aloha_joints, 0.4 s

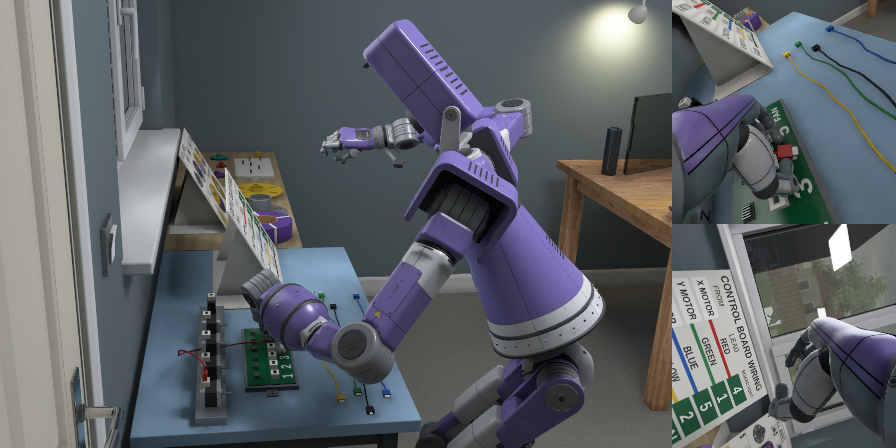R joints 89 116 -69 125 44 2 11, 469 -425 337, 77 -23 -59, 57 67 48, 13, tips 17 27 106, 17 67 108, 7 43 75, -10 40 66. L joints 55 36 -38 100 70 -72 -30, 449 90 14, -14 -5 -99, -37 93 1, 13, tips 17 -27 107, 17 -67 108, 7 -43 74, -10 -40 66. Torso joints 402. Base. Camera 0 1576 843, 20 -92 -32, -97 -22 3
[0.963, 0.620, -0.657, 1.749, 1.221, -1.259, -0.532, 0.14, 0.017, -0.027, 0.107, 0.017, -0.067, 0.108, 0.007, -0.043, 0.074, -0.010, -0.040, 0.066, 1.549, 2.019, -1.199, 2.181, 0.774, 0.042, 0.194, 0.14, 0.017, 0.027, 0.106, 0.017, 0.067, 0.108, 0.007, 0.043, 0.075, -0.010, 0.040, 0.066, 0.402, 0.000, 0.000, 0.000]

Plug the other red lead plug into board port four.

[0.961, 0.620, -0.657, 1.747, 1.220, -1.255, -0.535, 0.06, 0.017, -0.032, 0.107, 0.018, -0.062, 0.108, 0.006, -0.043, 0.074, -0.010, -0.040, 0.066, 1.549, 2.019, -1.199, 2.180, 0.774, 0.042, 0.194, 0.14, 0.017, 0.027, 0.106, 0.017, 0.067, 0.108, 0.007, 0.043, 0.075, -0.010, 0.040, 0.065, 0.402, 0.000, 0.000, 0.000]
